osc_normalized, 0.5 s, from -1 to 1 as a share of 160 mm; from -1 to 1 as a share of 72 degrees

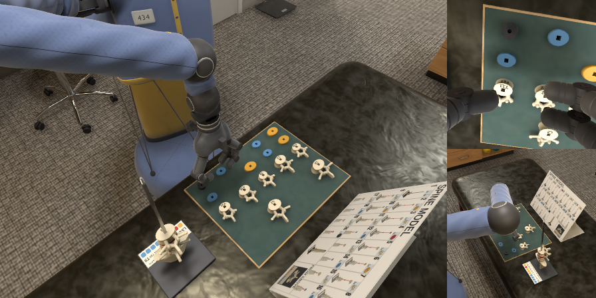R 633 -15 803, 15 4 -99, -39 92 -2, 44, tips 0 -35 161, 15 32 160, -15 31 160. Base. Camera 1097 -185 1551, -56 23 -79, 41 91 -3

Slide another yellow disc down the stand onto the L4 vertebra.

[-0.208, 0.644, -0.195, -0.026, 0.093, -0.061, 0.41, 0.000, 0.000, 0.000, 0.000, 0.000, 0.000, 0.000, 0.000, 0.000, 0.000, 0.000, 0.000]
